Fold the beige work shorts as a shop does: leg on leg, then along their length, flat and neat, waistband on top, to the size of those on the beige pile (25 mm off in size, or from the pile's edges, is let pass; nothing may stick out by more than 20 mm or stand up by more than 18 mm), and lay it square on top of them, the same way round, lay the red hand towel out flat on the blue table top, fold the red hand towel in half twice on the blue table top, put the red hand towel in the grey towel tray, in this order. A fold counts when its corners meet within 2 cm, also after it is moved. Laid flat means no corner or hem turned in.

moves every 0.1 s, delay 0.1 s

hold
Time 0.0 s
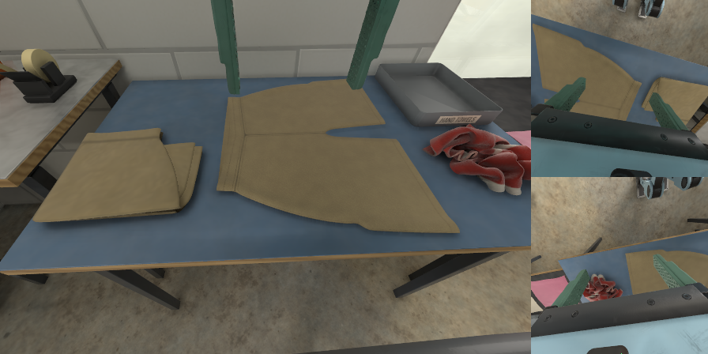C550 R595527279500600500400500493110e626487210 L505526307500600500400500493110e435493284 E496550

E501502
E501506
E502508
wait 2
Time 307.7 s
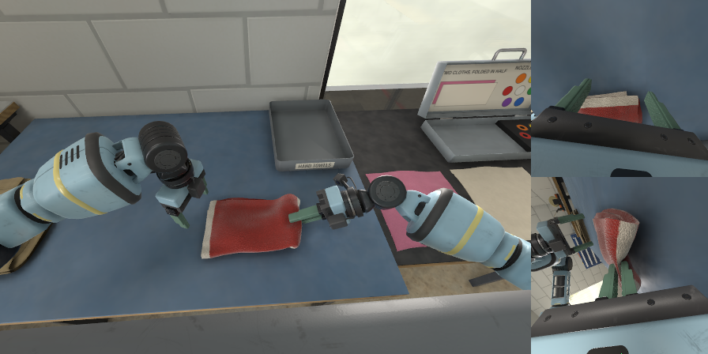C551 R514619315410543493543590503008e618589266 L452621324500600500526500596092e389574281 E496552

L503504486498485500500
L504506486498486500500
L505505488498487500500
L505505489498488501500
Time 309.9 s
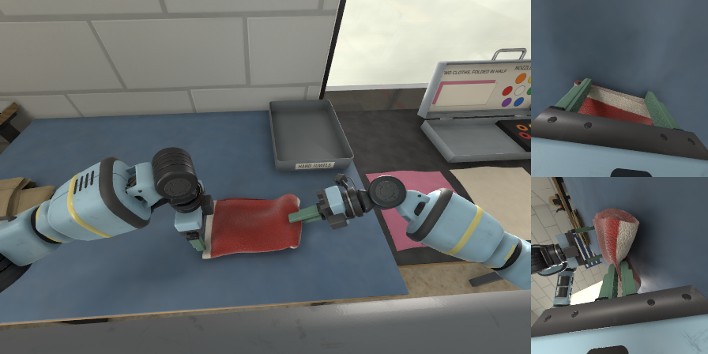C551 R514619315410543493543590503008e618589266 L457629313500600497487503599092e390580278 E496552

L500503500
L500503500
L500503500
hold
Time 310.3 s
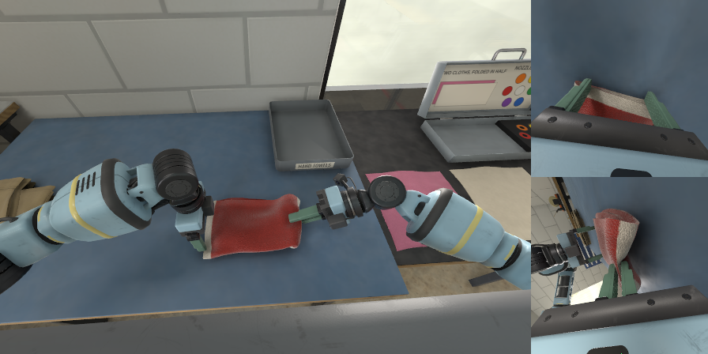C551 R514619316410543493543590503008e618589266 L457629313500600496487504599092e390581278 E496552

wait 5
L500502500499500500500
hold
L500502500499500500500
hold
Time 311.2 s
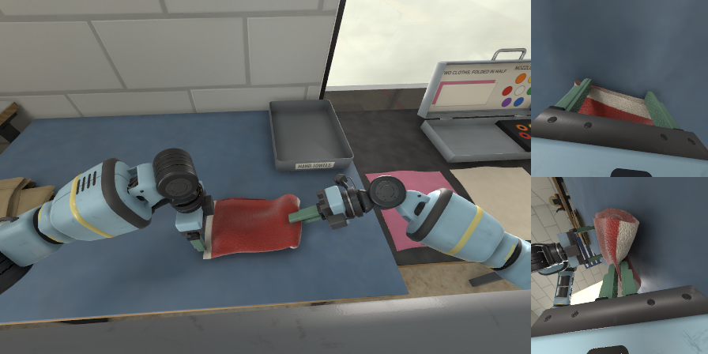C551 R514619316410543493543590503008e618589266 L457629313501600495486505599092e390581278 E496552

L500502499499500500504
L500502498
L500502497499500500505
L500502497
L500503497499500500504
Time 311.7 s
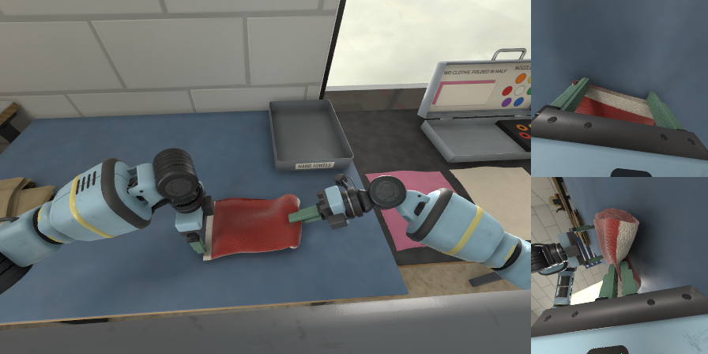C551 R514619316410543493543590503008e618589266 L457629313501600495486505599100e390581278 E496552

L500502496
L500502496499500500504
hold
L500503498
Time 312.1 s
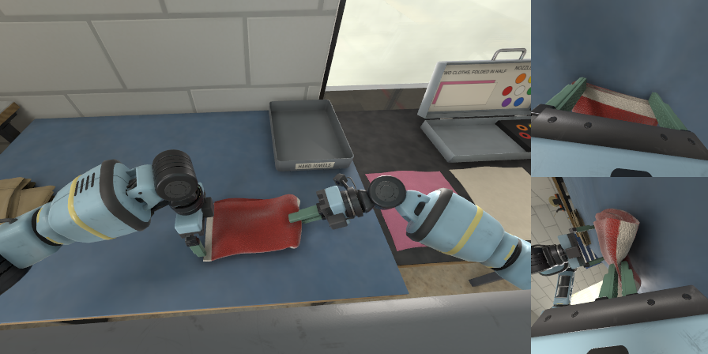C551 R514619316410543493543590503008e618589266 L458629312501600495486505599108e390581277 E496552

hold
L499502498
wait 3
L500501498497500500500
L500500499495500500500
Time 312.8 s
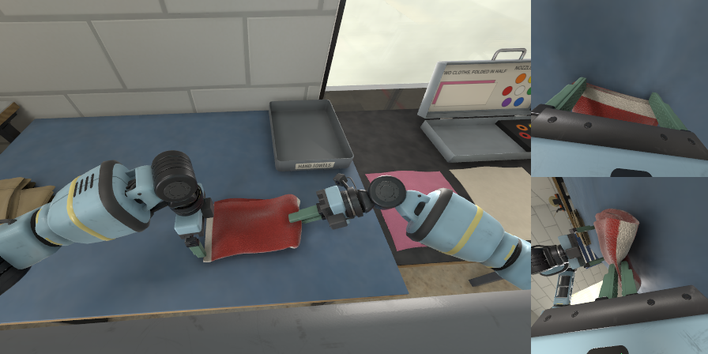C551 R514619316410543493543590503008e618589266 L458629311501600494486506599108e390581277 E496552

L499501501
L499502503
L499502505
L499502505
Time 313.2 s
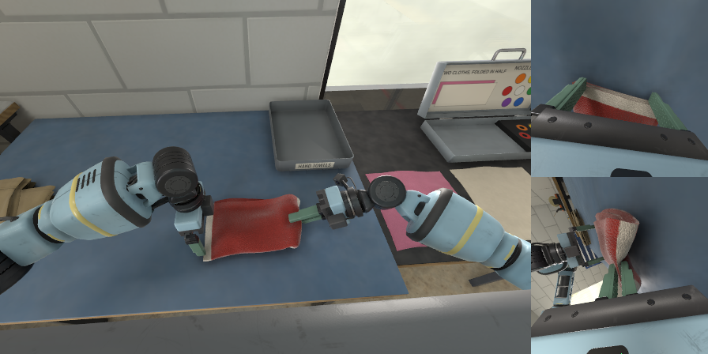C551 R514619316410543493543590503008e618589266 L457629312501600492487508599108e391581278 E496552

L500501505
L500501505
L499502506
L499502505
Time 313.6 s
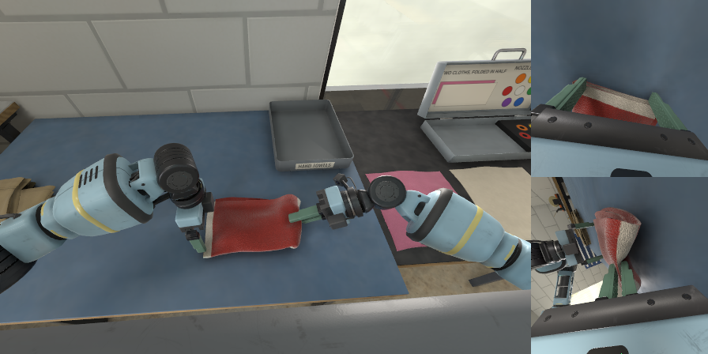C551 R514619316410543493543590503008e618589266 L457629314501600491486509599108e391581279 E496552

L499501504
hold
hold
L500502500
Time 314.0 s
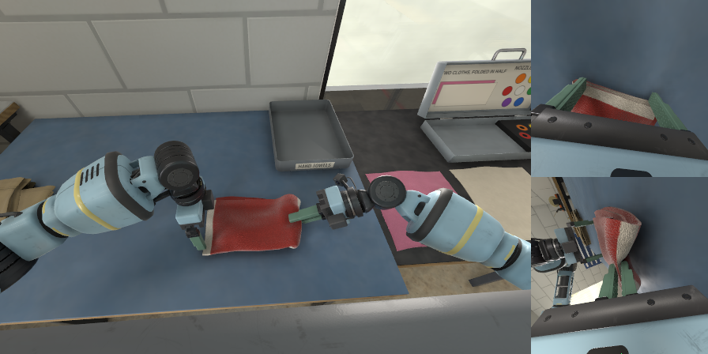C551 R514619316410543493543590503008e618589266 L457629315501600491486509599108e392580279 E496552

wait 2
L498492500499500500490
L496484500499501500490
L496483503501505500493
L496487506502510500489
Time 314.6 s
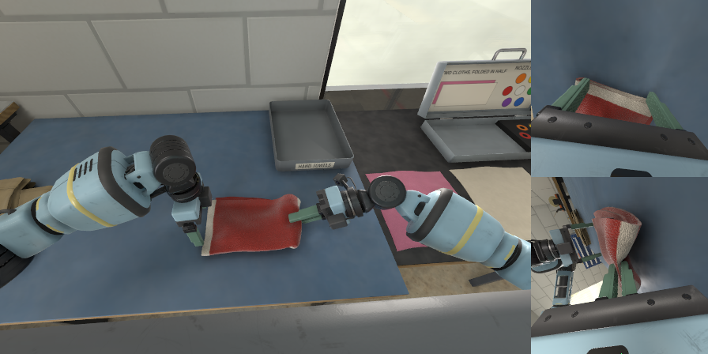C551 R514619315410543493543590503008e618589266 L456624316501600492489508599093e391578280 E496552

L497490511502513500500
L498492516502514499493
L498495517502515499500
L498497517503516500500
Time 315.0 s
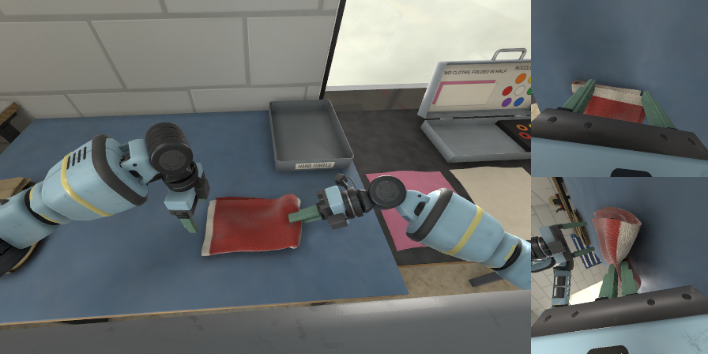C551 R514619315410543493543590503008e618589266 L455620321500600494510506599080e391575282 E496552

L500500516503517500500
L501501515502518500495
L503501514501518500500
L504502514501519499497
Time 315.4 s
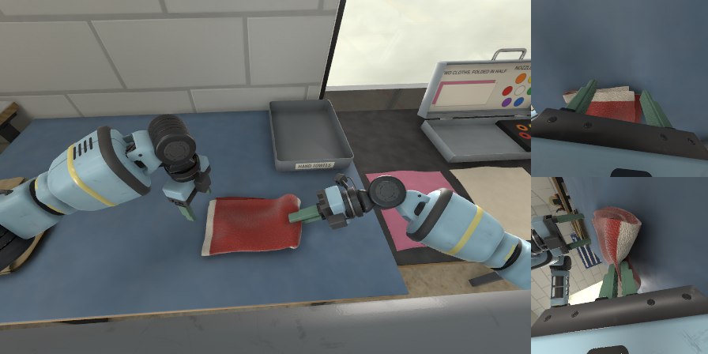C551 R514619316410543493543590503008e618589266 L455620328499600497536503593075e394573285 E496552

L505503513502519499500
L505502513502519500500
L505502512501519500500
L505502512501519500500
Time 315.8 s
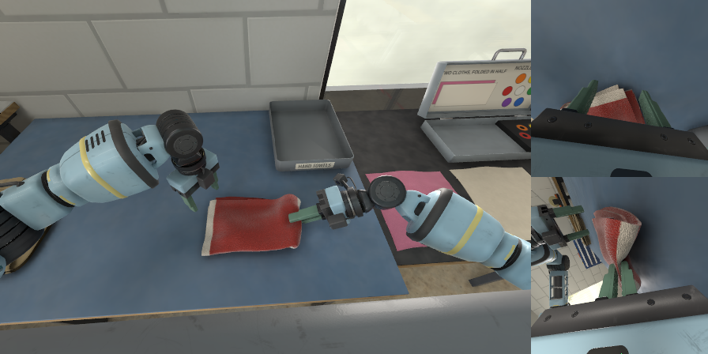C551 R514619316410543493543590503008e618589266 L457622334499600499561501579072e397571288 E496552

L504502511501518500500
L504502511501518500500
L504502510500517500500
L504502509500517500500
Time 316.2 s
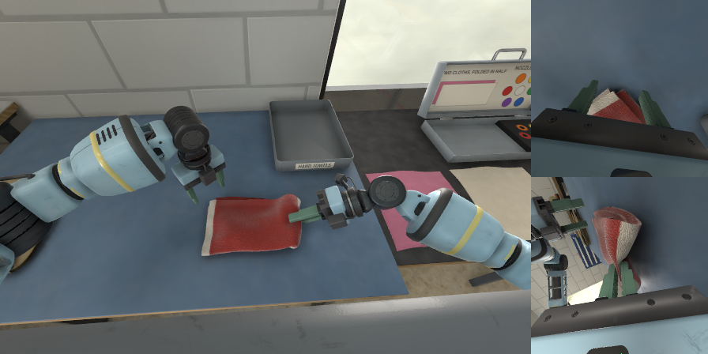C551 R514619316410543493543590503008e618589266 L459622338499600500578501563072e399570289 E496552

L504502508500516500500
L503502507500515500500
L503501506501513499500
L503501506501512499500
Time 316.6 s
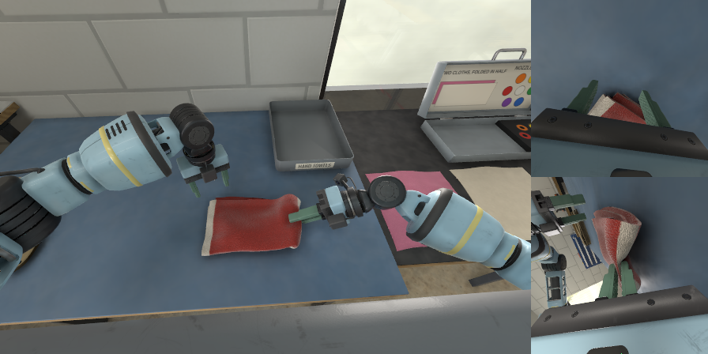C551 R514619315410543493543590503008e618589266 L460623341499600500590501543072e402569291 E496552

L502502505500510500500e504495504
L502502504500509500500
hold
hold
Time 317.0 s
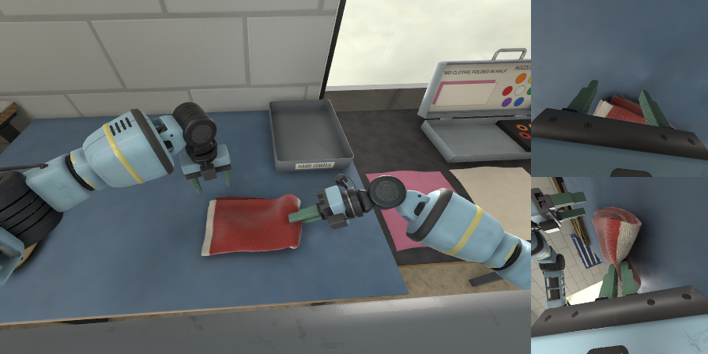C551 R514619315410543493543590503008e618589266 L461624343500600500596500529072e404568292 E496552

hold
L501500498500497500497
L503500497500495500496
L504500495500492500500
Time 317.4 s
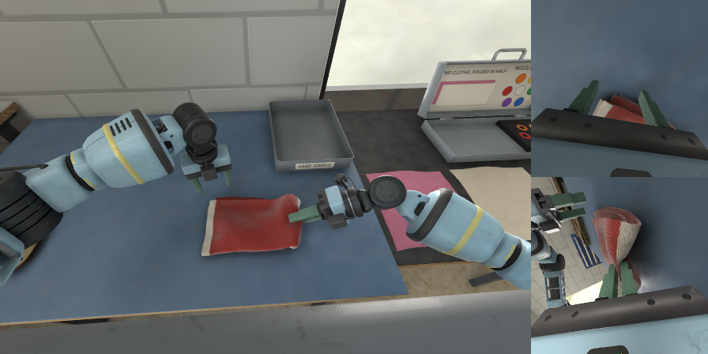C551 R514619315410543493543590503008e618589266 L462624342500600500594500533068e404568292 E496552

L504500493500491500500
L504500491499489500500
L504500491499488500496
L503500490500488500500
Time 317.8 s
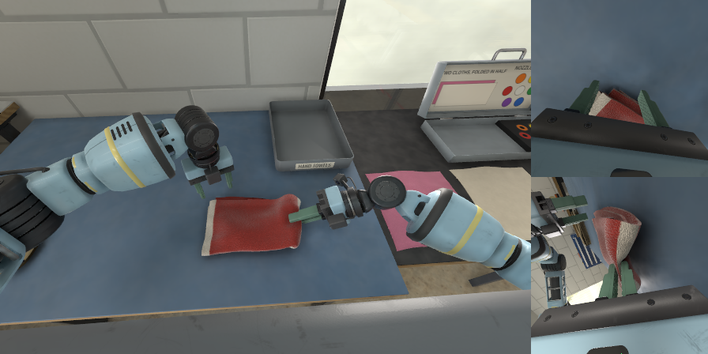C551 R514619315410543493543590503008e618589266 L463624339500600500589500545064e403569292 E496552

L502500489500489500500
L502500489500489500500
L502501490500490500500
L501507491500494500500
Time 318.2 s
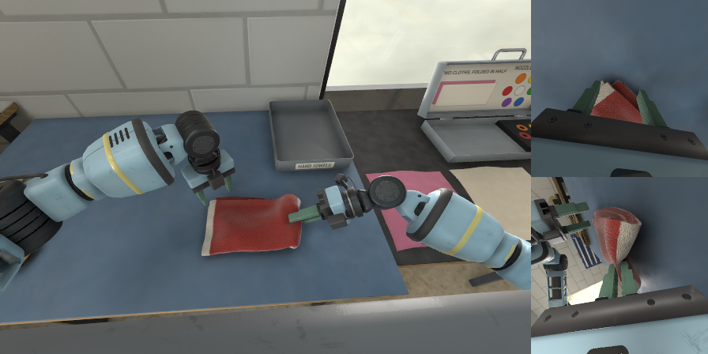C551 R514619316410543493543590503008e618589266 L464624335500600500580500560064e402571291 E496552

L501512493
L500510496
hold
hold
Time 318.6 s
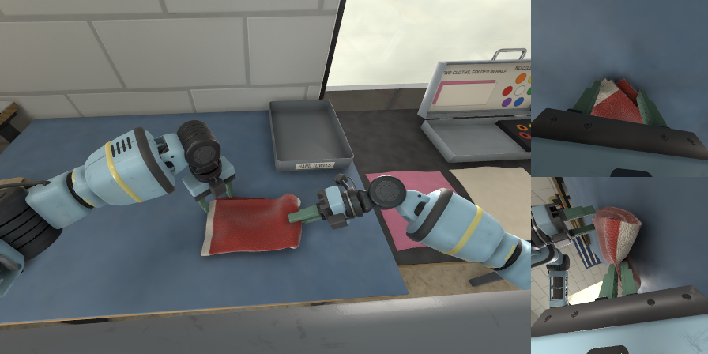C551 R514619315410543493543590503008e618589266 L465627333500600500578500562064e401573289 E496552

hold
L500501500
L500502500
L501503500
L501503500499500500497
L500503500
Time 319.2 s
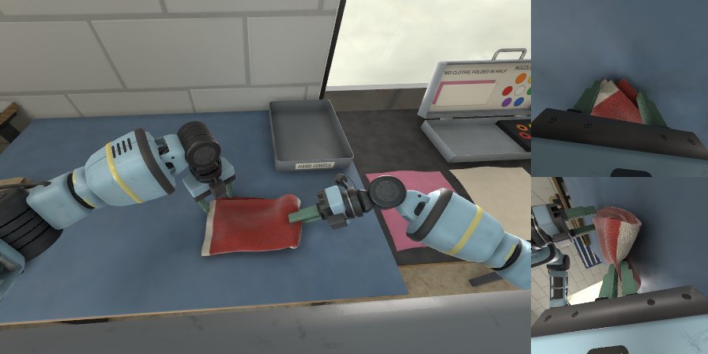C551 R514619315410543493543590503008e618589266 L465628333500600500578500562063e402574289 E496552

L500503500500500500500
L500503500
hold
L499502500
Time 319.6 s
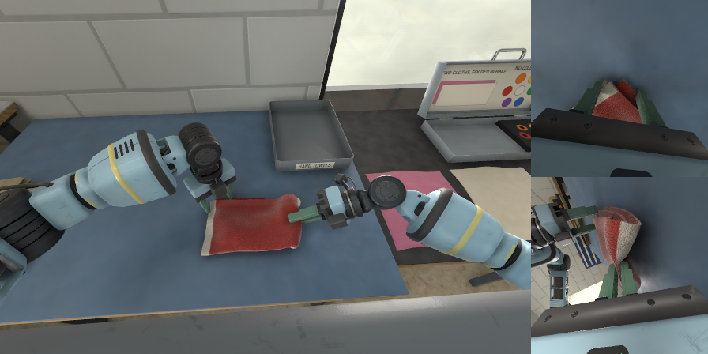C551 R514619316410543493543590503008e618589266 L465629333500600500578500562061e402574289 E496552

hold
L500502500
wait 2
L500502499500501500495
L500502497500506500500
L500502496501512500496
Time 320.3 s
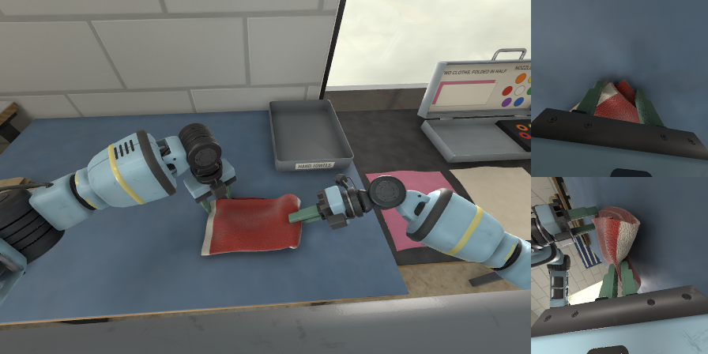C551 R514619316410543493543590503008e618589266 L465629332500600500579500561056e402574289 E496552

L500502495501516500500
L500502495500516500500
L500502496500510500500
L499502498500504500500
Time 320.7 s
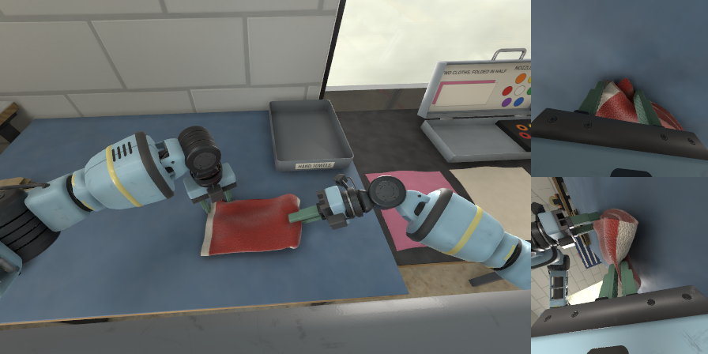C551 R514619315410543493543590503008e618589266 L465629331500600500590500543052e401574289 E496552

L499503499
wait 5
L499502501
L499502504
L499503506
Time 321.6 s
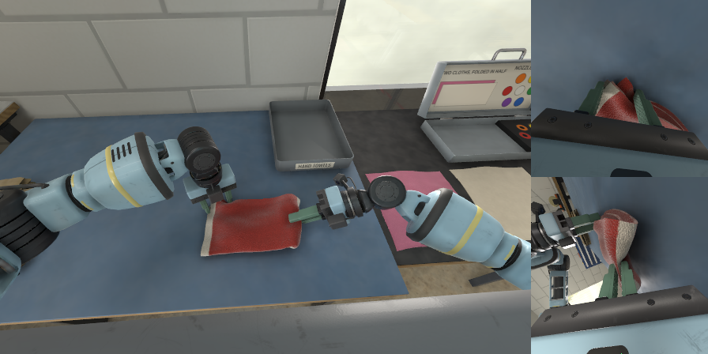C551 R514619316410543493543590503008e618589266 L465629331500600500591499542052e401573289 E496552

L499503507
L499502508
L498502508
L498503506
